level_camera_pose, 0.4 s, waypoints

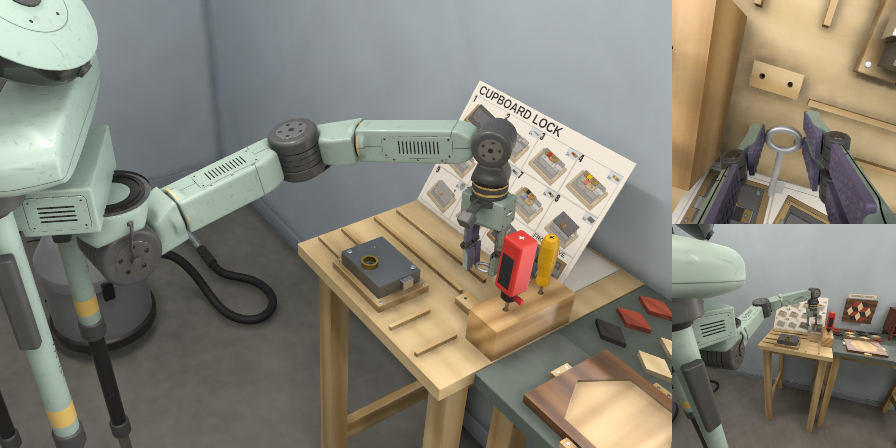R 279 851 1076, 2 100 -7, -74 7 66, 35. Base. Camera 932, 0 58 82, 100 0 0
R570713519502600493426507566035 B500500500

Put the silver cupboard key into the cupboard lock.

R553706523515591462410528533024
